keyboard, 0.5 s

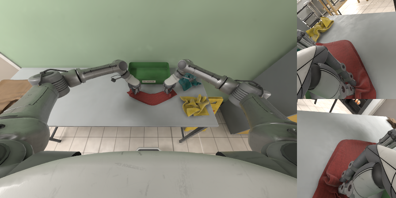R 155 631 469, 1 100 0, -92 1 -39, 0, tips 17 43 135, 24 58 136, 6 57 136, -11 52 132. L -104 631 468, 0 100 0, -93 0 38, 0, tips 17 -43 135, 27 -54 135, 5 -53 136, -11 -51 132. Base. Head 0 57. Camera 1454, 0 84 54, 100 0 0

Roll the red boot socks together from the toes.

R> d4 f3 w2 z46 thumb -7 -54 13 index 4 42 7 middle 0 34 5 ring 0 28 0 L> a4 f2 w1 z46 thumb -7 53 15 index 4 -42 7 middle 0 -38 5 ring 0 -28 0
